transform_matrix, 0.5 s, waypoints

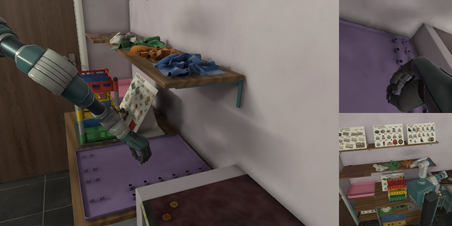R 466 -450 85, 12 8 -99, 62 -78 1, 17, tips 16 29 124, 21 62 126, 4 60 125, -13 55 122, -28 58 110. Base. Camera -101 -1215 679, 64 67 -38, 73 -69 1
matrix: 0.775 0.620 0.124 0.466 0.615 -0.785 0.080 -0.450 0.146 0.014 -0.989 0.085; gripper: 0.017; thumb: 0.016 0.029 0.124; index: 0.021 0.062 0.126; middle: 0.004 0.060 0.125; ring: -0.013 0.055 0.122; little: -0.028 0.058 0.110
base: 0.000 0.000 0.000

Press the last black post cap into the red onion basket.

matrix: 0.776 0.619 0.124 0.464 0.613 -0.786 0.083 -0.456 0.149 0.011 -0.989 0.084; gripper: 0.002; thumb: 0.017 0.044 0.120; index: 0.020 0.051 0.122; middle: 0.004 0.056 0.123
base: 0.019 0.037 0.000
